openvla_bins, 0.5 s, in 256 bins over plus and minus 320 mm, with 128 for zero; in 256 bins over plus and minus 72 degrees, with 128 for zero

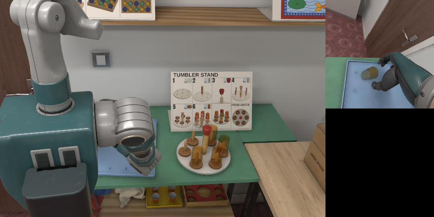R -414 130 1281, -1 83 56, -86 -29 42, 60, tips 15 9 124, 24 85 125, 7 84 125, -10 41 66, -21 39 59. Base. Camera 1867, 4 -83 -56

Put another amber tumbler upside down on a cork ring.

126 129 129 128 126 127 159 128 128 128 128 128 128 128 128 128 128 128 128 128 128 128 128 128 128
